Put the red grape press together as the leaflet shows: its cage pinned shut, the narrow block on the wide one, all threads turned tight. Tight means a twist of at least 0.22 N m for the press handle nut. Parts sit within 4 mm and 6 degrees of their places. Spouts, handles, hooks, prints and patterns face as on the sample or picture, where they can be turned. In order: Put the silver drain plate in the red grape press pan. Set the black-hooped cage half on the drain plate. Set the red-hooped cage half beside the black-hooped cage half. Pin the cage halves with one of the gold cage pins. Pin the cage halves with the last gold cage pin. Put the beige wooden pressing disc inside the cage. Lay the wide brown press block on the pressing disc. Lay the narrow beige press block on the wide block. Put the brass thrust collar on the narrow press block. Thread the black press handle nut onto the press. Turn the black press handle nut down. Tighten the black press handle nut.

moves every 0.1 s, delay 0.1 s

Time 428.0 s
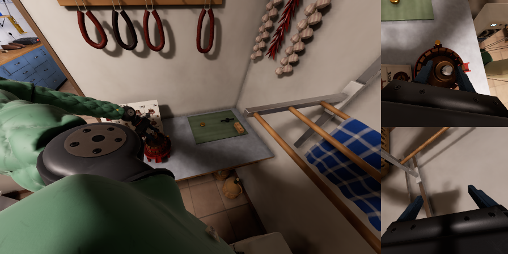C546 R656499173565574518499477597110e543490071 L444663387557582494488500401056e337539329 E546546

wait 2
L501498500
hold
L498494500
L493486501
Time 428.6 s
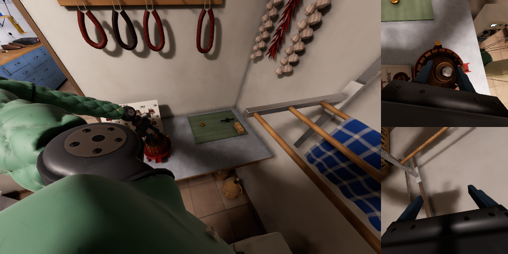C546 R656499173565574518499477597110e543490071 L444663387557582493488500401056e337539329 E546546

L490479501500500500514
L489476501500500501500
L497481502500500502500
L512492503500499503500
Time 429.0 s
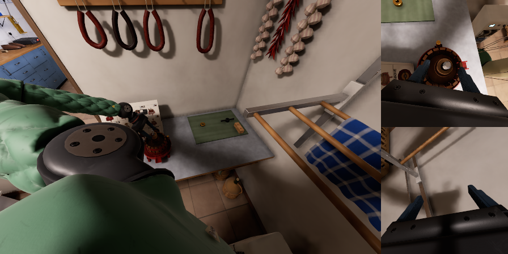C546 R656499173565574518499477597110e543491071 L440654388556582494489500401070e336534322 E546546

L529503506501498504500e512496531
L542511509501497506500e520499548
L549515513500497508500e526505558
L552517517500496509500e530514561
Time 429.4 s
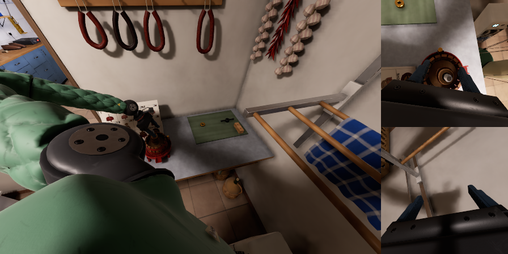C546 R656499173565574518499477597110e543490072 L450656390552585496491500400070e340534334 E546546

L548517523501496508500e530521556
L545517529501496508500e533528554
L542517533501496508500e532531549
L539517536501496508500
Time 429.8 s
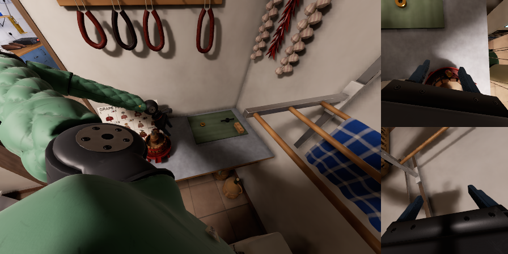C546 R656499173565574518499477597110e543490070 L470663399541591498496500400070e353542358 E546546

L537515537500497508500
L536516537500497508500
L537516538500496508500
L537516537501496508500
